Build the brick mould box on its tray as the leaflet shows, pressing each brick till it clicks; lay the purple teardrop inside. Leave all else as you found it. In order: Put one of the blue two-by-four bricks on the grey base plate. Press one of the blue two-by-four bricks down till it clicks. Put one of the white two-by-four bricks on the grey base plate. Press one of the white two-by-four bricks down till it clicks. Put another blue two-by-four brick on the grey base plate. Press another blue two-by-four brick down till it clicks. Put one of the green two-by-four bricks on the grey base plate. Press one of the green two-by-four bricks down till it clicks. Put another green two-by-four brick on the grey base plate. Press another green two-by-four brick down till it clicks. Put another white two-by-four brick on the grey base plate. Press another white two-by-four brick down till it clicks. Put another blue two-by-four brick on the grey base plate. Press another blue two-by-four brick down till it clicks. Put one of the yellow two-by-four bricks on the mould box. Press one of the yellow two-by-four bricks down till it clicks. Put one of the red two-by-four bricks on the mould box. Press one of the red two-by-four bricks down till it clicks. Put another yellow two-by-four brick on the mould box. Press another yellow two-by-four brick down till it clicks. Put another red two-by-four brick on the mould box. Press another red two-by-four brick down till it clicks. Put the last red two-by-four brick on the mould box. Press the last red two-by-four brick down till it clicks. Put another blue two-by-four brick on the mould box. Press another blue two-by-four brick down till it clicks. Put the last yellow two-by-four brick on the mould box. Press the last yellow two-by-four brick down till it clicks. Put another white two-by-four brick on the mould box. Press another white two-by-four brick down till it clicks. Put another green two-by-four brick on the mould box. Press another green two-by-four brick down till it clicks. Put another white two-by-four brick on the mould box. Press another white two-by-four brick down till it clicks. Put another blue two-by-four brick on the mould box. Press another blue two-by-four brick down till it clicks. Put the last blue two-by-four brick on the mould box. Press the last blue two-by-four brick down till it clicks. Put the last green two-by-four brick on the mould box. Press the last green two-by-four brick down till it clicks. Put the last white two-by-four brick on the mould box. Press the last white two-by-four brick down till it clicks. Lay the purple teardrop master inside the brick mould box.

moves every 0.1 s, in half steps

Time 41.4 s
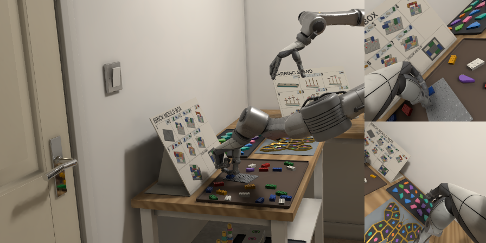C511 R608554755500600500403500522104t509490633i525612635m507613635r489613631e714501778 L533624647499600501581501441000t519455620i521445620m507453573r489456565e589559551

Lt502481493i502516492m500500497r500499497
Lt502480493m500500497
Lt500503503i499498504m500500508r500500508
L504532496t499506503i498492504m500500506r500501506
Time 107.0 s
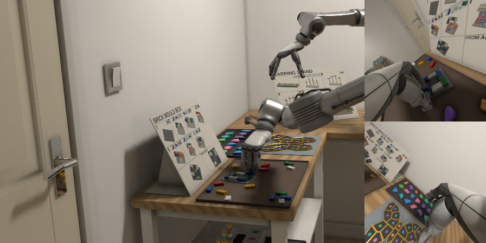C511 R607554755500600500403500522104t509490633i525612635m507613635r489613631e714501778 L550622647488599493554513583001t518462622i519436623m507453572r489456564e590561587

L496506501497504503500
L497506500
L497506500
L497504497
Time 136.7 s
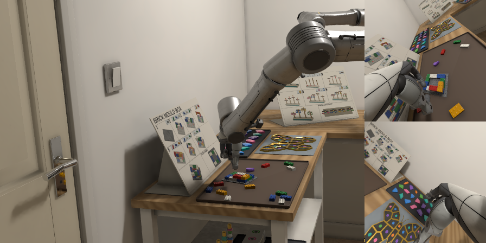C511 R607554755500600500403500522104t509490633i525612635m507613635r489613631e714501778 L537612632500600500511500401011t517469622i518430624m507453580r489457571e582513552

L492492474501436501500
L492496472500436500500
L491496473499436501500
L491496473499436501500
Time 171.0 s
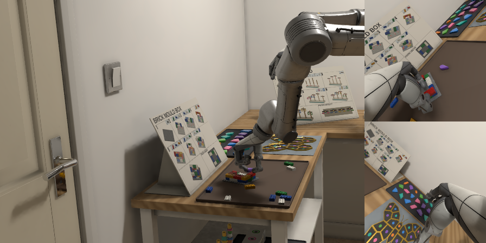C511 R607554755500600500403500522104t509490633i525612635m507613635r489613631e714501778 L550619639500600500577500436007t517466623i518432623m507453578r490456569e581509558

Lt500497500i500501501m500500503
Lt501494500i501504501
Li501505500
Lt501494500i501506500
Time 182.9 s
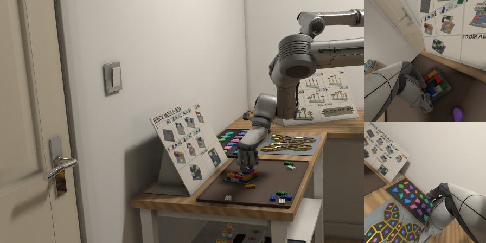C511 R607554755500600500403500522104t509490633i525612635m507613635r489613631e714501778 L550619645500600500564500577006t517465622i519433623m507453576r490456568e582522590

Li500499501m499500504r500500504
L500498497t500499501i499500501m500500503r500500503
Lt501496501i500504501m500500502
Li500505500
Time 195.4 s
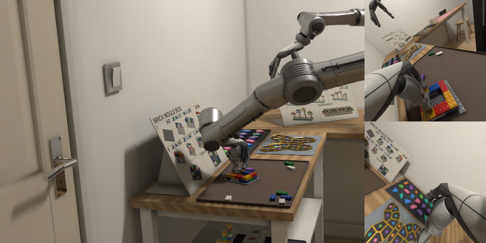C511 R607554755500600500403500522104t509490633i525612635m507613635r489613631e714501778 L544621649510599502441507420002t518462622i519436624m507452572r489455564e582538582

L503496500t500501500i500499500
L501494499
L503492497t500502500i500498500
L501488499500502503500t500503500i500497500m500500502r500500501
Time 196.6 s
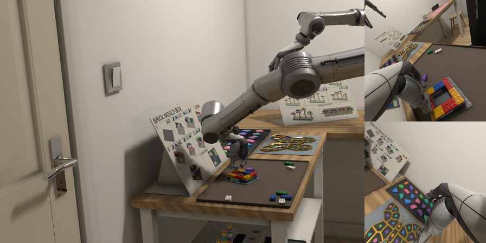C511 R607554755500600500403500522104t509490633i525612635m507613635r489613631e714500778 L542619651500600500435500424006t517465622i519433624m507453580r489456571e581534583

hold
Lt501495500i500505500
Lt501495500i501505500
Lt501495500i501505500
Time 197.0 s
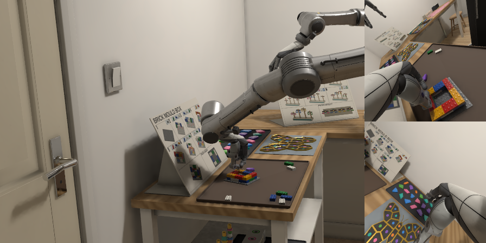C511 R607554755500600500403500522104t509490633i525612635m507613635r489613631e714500778 L542619651500600500435500424000t518458622i519439624m507453580r489456571e581534583

Lt501495500i501505500
Lt500499500i500501500
L503500497t501494497i501507496m500500499r500500499
L503508497t502485493i503515491m500500497r500500497
L503518497t502478489i504521486m500500496
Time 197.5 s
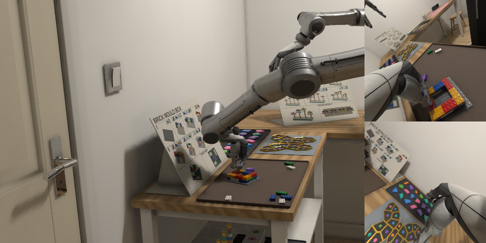C511 R607554755500600500403500522104t509490633i525612635m507613635r489613631e714500778 L542620651500600500435500424000t519455621i520444623m507453579r489456570e582534583

L503522497t502483493i504516491r500500497
L503528497t502490496i502509495m500500497r500500497
L502534496t501497499i501503499m500500497r500500497
L500536494t501496500m500500497r500500497
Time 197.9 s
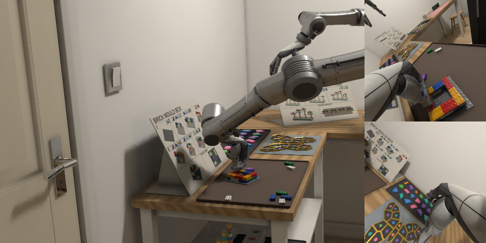C511 R608554755500600500403500522104t509490633i525612635m507613635r489613631e714501778 L542621652500600501436500423000t519454619i521444620m507453575r489456566e582537585

L503534494t502488497i501512496m500500497r500499497
Lt504480493i503519491m500500497r500499497
L504532493m500500497
Lt502478492i501519490m500500497r500499498
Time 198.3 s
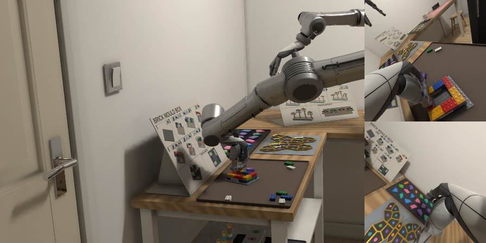C511 R607554755500600500403500522104t509490633i525612635m507613635r489613631e713501778 L542621652500600500436500423000t519455619i521445620m507453571r489455562e582538585

L504528493t502479492i502518491
L504510493t501486495i502511495m500500501r500500501
L503492494t499501501i499496501m500500507r500501506
L503478494t498512503i498486503m499500510r500503508
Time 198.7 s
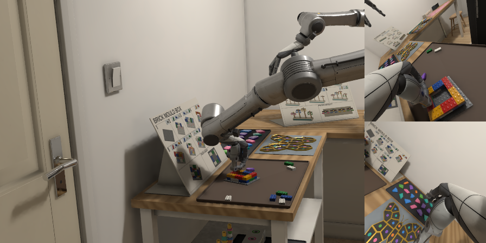C511 R607554755500600500403500522104t509490633i525612635m507613635r489613631e713501778 L542621651500600500435500424000t519455619i520445621m507453571r489455563e582536584

L503468494501496501500t498513503i498485503r500502507
L502464482501482501500m500500505r500500505
L498468466500466500500i499496501m500500502
L491474450500450500500
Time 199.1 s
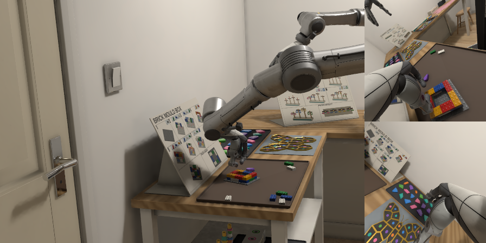C511 R607554755500600500403500522104t509490633i525612635m507613635r489613631e714500778 L542615648500600500445500416010t517468622i518430624m507453580r489457571e580528575

L487480440501442499500
L486484433501438499500
Re494508503 L487486432501436501500e510458415
L487490432501436501500
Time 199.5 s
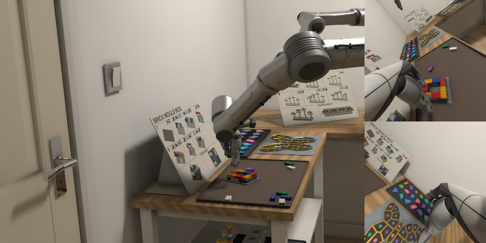C511 R607554755500600500403500522104t509490633i525612635m507613635r489613631e714500778 L538612636500600500486500401011t517468622i518430624m507453580r489456572e581518556

L487492432500438500500
L486496433500438500500
L486498433500438500500
L486500433500438500500
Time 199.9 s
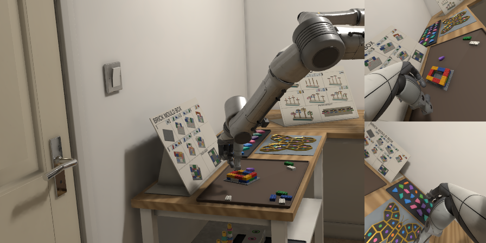C511 R607554755500600500403500522104t509490633i525612635m507613635r489613631e714500778 L535611622500600500531500405011t517468622i518430624m507453580r489456572e585511543

L486500433500438500500
L486502433499438501500
L486504433499436501500
L486506433499436501500
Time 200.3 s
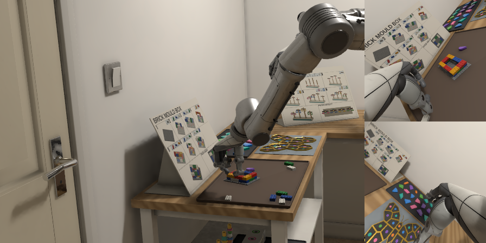C511 R607554755500600500403500522104t509490633i525612635m507613635r489613631e714500778 L532611609500600500569500428011t517468622i518430624m507453580r489456572e588503538

L487510435499438501500
L486512439499440501500e501492501
L487516443499444501500e500506497
L491516453499456501500e499514496
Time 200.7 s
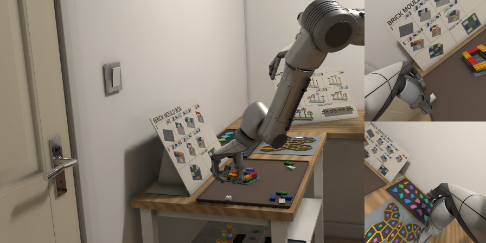C511 R607554755500600500403500522104t509490633i525612635m507613635r489613631e714501778 L529614596500600500593500464011t517468622i518430624m507453580r489456572e589501536

L494514467499468501500e497518497
L498508483500482500500e499514496
Le497510503
hold
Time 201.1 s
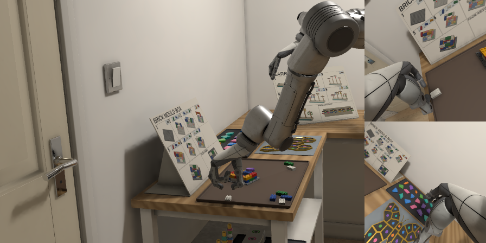C511 R607554755500600500403500522104t509490633i525612635m507613635r489613631e714501778 L528616592500600501598500479011t517468622i518430624m507453580r489456572e589503535

hold
hold
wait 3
L500500500
hold
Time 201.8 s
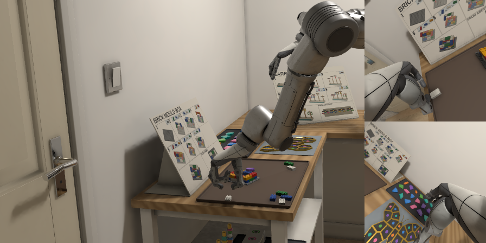C511 R607554755500600500403500522104t509490633i525612635m507613635r489613631e714501778 L527616592500600500598500479011t517468622i518430624m507453580r489456572e589503535

hold
hold
L504510507500502500500e496520501
L505522514500504500500e493536501
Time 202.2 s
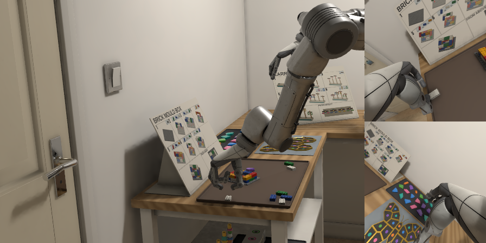C511 R607554755500600500403500522104t509490633i525612635m507613635r489613631e714501778 L528618593500600500597500478011t517468622i518430624m507453580r489456572e588504535

L505530514e493548498
L503530509e496552493
L503526503e497546494
L501518499e499536496
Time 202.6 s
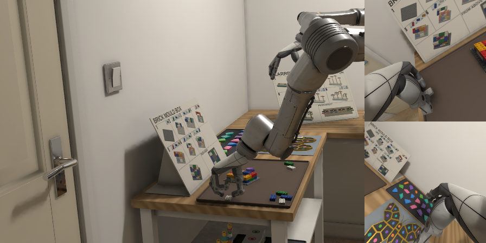C511 R607554755500600500403500522104t509490633i525612635m507613635r489613631e714500778 L528624595500600500597500477011t517468622i518430624m507453580r489456572e588513533

L501510499e502522493
L501504499e500518497
Le502510496
hold
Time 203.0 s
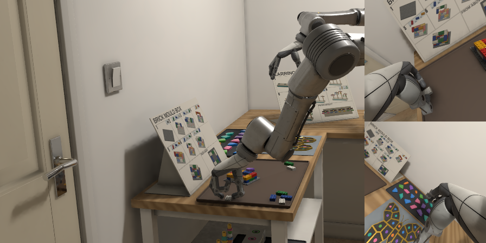C511 R607554755500600500403500522104t509490633i525612635m507613635r489613631e714500778 L528625595500600500597500477011t517468622i518430624m507453580r489456572e588516532

hold
hold
Lt500498500i500502500
Lt501495500i501505500
Lt501495500
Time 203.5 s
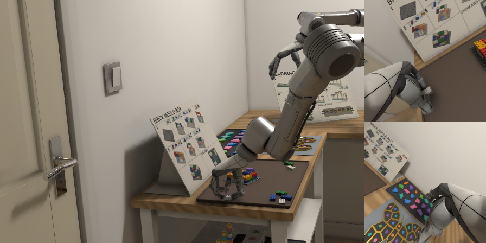C511 R607554755500600500403500522104t509490633i525612635m507613635r489613631e714501778 L528625595500600500597500477008t517466622i518432624m507453580r489456572e588516532

Lt501495500i501505500
Lt500497499i500503499r500500499
Lt500496499i500504498m500500497r500500497
L501498499
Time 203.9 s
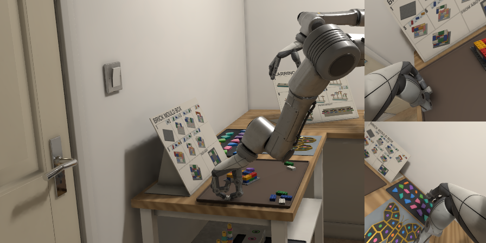C511 R607554755500600500403500522104t509490633i525612635m507613635r489613631e714501778 L528625595500600500597500477002t518463622i519436623m507453579r489456570e588516532

L501494499t500496499i500504499m500500496r500500497
L501486499t500496499m500500497r500500497
L501476499t500496499m500500497r500500497
L501468501m500500497r500500497
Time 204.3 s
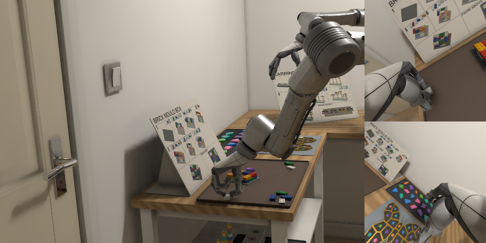C511 R607554755500600500403500522104t509490633i525612635m507613635r489613631e714501778 L528622595500600500597500477001t518462622i519436624m507453575r489456566e589514531

L505458517500506500500m500500497r500499498
L508454540501514501500
L510458565504518502500
L514466587504522502500e483484543
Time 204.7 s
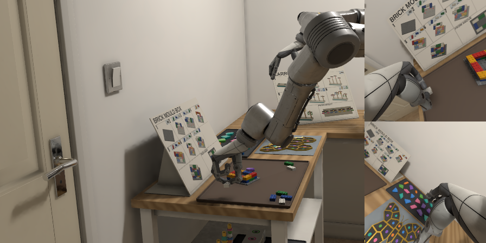C511 R607554755500600500403500522104t509490633i525612635m507613635r489613631e714501778 L529614603499600501595501469001t518462622i519436624m507453572r489455564e588509533

L515476597504524502500e479492553
L516486598504524502500e477502560
L516496598506522500500
L516500598506522500500
